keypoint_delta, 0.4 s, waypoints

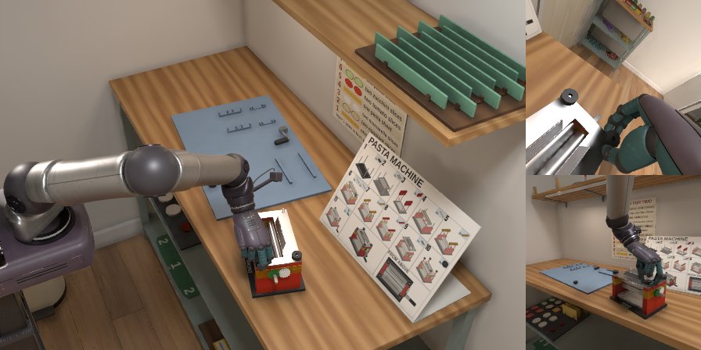R -20 1157 1033, 2 100 0, 40 0 -92, 17, tips 14 31 124, 24 61 125, 6 64 125, -10 43 56, -22 42 51. Base. Camera 1290, -1 65 76, 100 1 0

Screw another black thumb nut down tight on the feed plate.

R501501500526499485472500516t503517495i499495499m499493497r500500500l501499501 B500500500
